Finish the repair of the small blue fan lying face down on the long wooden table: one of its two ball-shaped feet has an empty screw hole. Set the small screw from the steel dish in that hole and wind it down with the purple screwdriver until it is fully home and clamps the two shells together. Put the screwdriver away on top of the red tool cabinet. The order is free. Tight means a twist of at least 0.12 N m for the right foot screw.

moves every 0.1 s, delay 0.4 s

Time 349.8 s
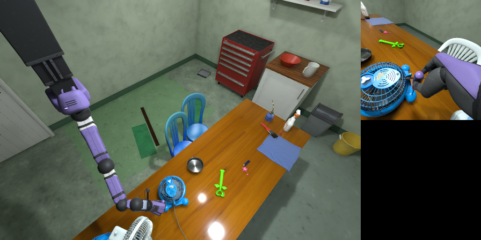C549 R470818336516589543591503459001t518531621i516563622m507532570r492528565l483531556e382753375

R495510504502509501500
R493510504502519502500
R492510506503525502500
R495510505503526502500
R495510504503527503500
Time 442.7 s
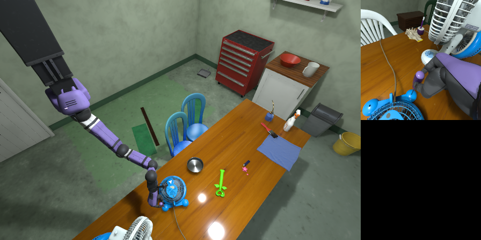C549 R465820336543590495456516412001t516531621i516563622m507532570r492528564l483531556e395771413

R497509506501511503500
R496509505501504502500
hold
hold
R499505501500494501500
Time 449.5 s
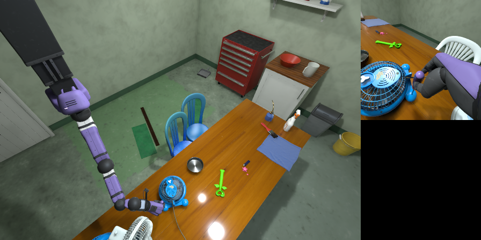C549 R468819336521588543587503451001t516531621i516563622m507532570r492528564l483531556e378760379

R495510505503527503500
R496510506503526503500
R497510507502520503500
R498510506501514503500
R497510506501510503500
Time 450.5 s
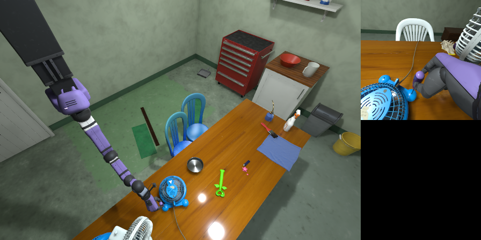C549 R466820335544587523525512404001t516531621i516563622m507532570r492528564l483531556e373780408

R499509506502520503500
R498509506502518504500
R498509506501514504500
R498509505501511503500
R499509505501509502500
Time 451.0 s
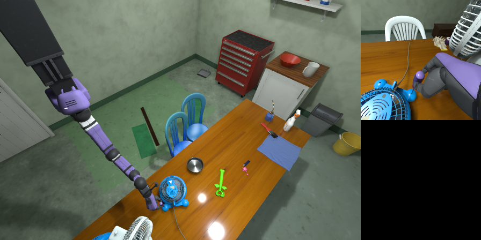C549 R465820335546588515507513401001t516531621i516563622m507532570r492528564l483531556e376781411

R499509505501509502500
R499509505501510503500
R499509505502515504500
R499509505502522504500
R500509506502526504500
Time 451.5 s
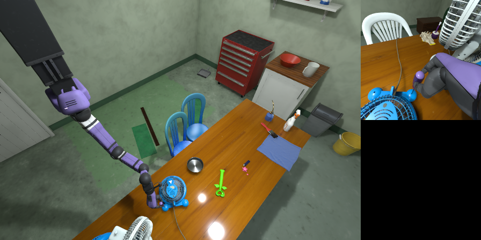C549 R465820336546589505483515403001t516531621i516563622m507532570r492528564l483531556e384778413

R500509507502527505500
R499509506502521505500
R498509506502514503500
R496510505501509503500
R497510504501508503500
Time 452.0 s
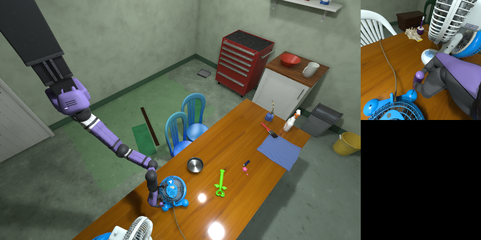C549 R466820336543590493453516413001t516531621i516563622m507532570r492528564l483531556e397769413

R498509505502508502500
R497509505502508502500
R497510505501507502500
R498509504501505502500
hold
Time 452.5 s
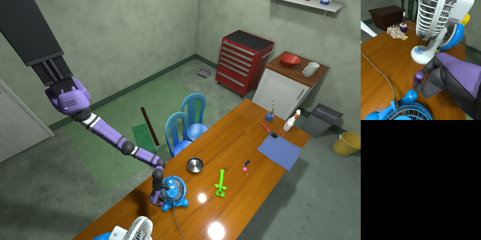C549 R466820336537592484432515428001t516531621i516563622m507532570r492528564l483531556e409758411

R497510504501501501500
hold
hold
R498507503501497501500
R499503500500491500500
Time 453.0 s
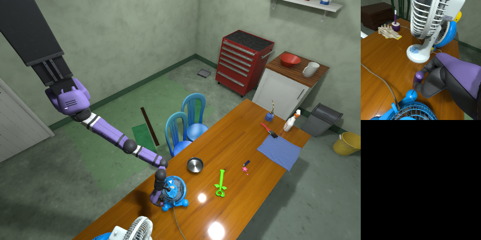C549 R466819336534592482425514435001t516531621i516563622m507532570r492528564l483531556e414751409

R500498500499489500500
R502494505497490501500
R506490510495494501500
R507489513494498502500
R506487510495498502500
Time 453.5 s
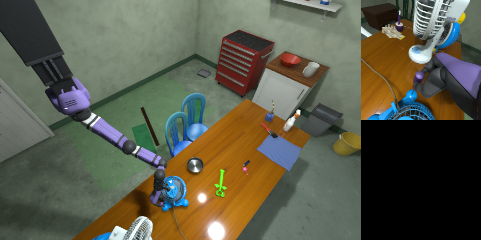C549 R466819336536592484430515430001t516531621i516563622m507532570r492528564l483531556e412754410

R504485505497496501500
R501488501498489500500
R502493498499478499500
R500498498499470499500
R501498497499468499500
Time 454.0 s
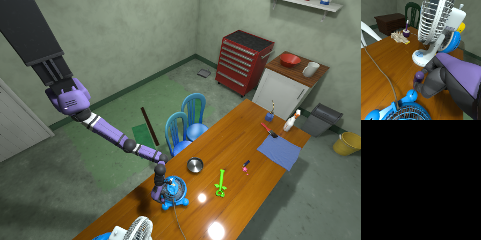C549 R468813341534592480437507423001t516531621i516563622m507532570r492528564l483531556e411757414

R501498499499471499500
R501499499499476498500
R500500500500479498500
R500500499500480499500
R500499499500481499500
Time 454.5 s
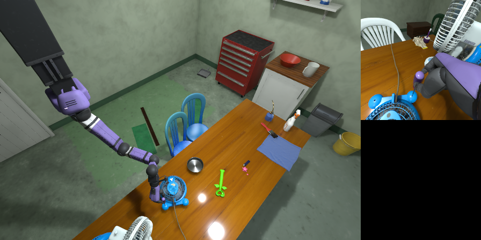C549 R470811340540591496476506403001t516531621i516563622m507532570r492528564l483531556e397770416

R500499500500481498500
R500500500500481498500
R499501500500481499500
R500500500500481499500
R500500500501481499500
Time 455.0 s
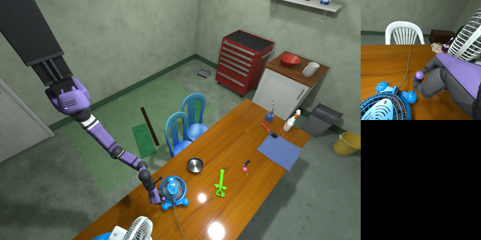C549 R470810340540591510513506401001t516531621i516563622m507532570r492528564l483531556e383778414

R500500499501481499500
R501500499501481499500
R501501499501479499500
R501501499501474499500
R501501498501470499500
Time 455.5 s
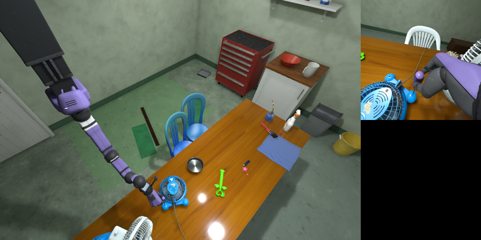C549 R470810341535591523546504411001t516531621i516563622m507532570r492528564l483531556e375779407

R501500498501468499500
R500500499501474499500
R500500500501486499500
R500503502
R500503501501499500500
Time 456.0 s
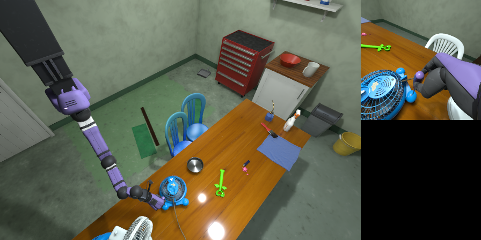C549 R470811341523591536580503440001t515531621i516563622m507532570r492528564l483531556e377770390

hold
hold
hold
hold
hold
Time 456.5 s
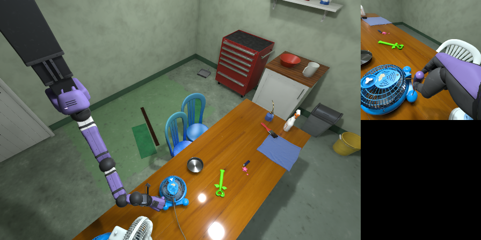C549 R470812341517590540590503456001t515531621i516563622m507532570r492528564l483531556e380760380

hold
R499500500
R499501501
R499502501
R500503501
R500504500
R500505500
R500504500
R500503500
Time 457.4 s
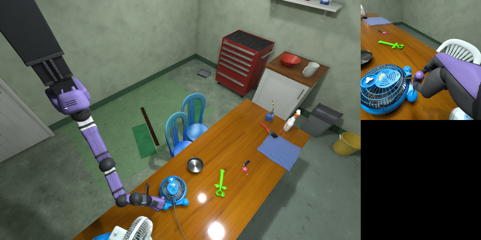C549 R469813341517590540590503456001t515531621i516563622m507532570r492528564l483531556e380760381

R500503499
R499503499
R498504498501500499500
R497506497
R497507495502500499500
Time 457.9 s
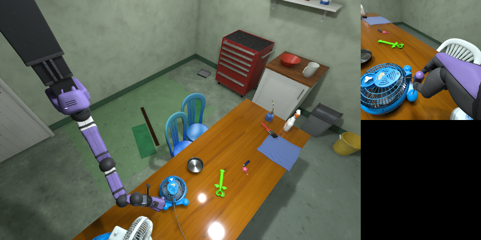C549 R469815341517590540590503456001t515531621i516563622m507532570r492528564l483531556e380761381

R497507495
R497508494502500499500
R497510496
R497510498501500500500
R496510503
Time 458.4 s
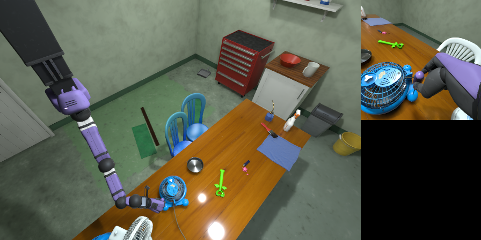C549 R468817339518589542590503456001t516531621i516563622m507532570r492528564l483531556e380760379

R496510505
hold
R497509504
hold
R497509505501502501500
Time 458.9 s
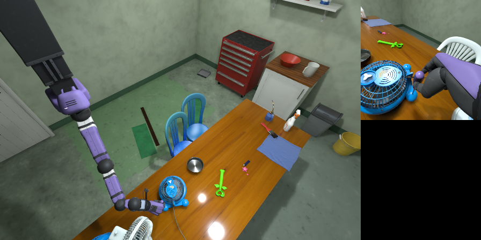C549 R467819337519588543590502456001t516531621i516563622m507532570r492528564l483531556e380757377

R496510504502511502500
R494510504503521503500
R493510505503526503500
R494510505503527502500
R495510505503527502500
R495510505504528503500
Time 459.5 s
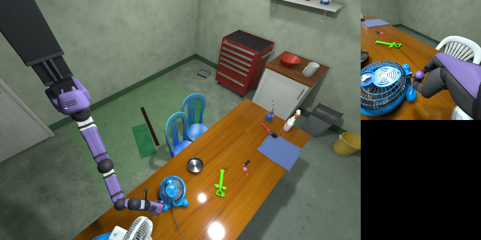C549 R467819336521588543587503451001t516531621i516563622m507532570r492528564l483531556e378760379

R496510505503528504500
R497510506503527504500
R497509507502526504500
R497509507502524504500
R497509507501519503500
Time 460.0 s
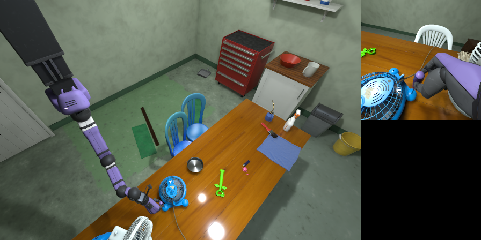C549 R466820335538586533554508416001t516531621i516563622m507532570r492528564l483531556e372776398

R498509506501514503500
R498509506501510503500
R499509505501508502500
R498509505501508502500
R498509505501508502500
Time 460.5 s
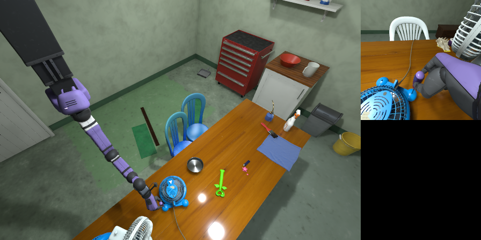C549 R465820336545587518514513402001t515531621i516563622m507532570r492528564l483531556e374781410

R499509505501509503500
R499509505501514503500
R500509506502521504500
R499509506502526505500
R500509506502528505500
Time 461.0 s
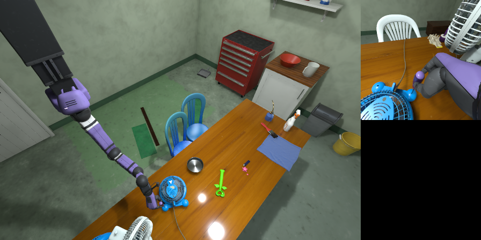C549 R465820336546588512499514401001t515531621i516563622m507532570r492528564l483531556e378780413

R499509507502528505500
R499509507502527505500
R499509506502526505500
R499509506503524505500
R498509506502519504500
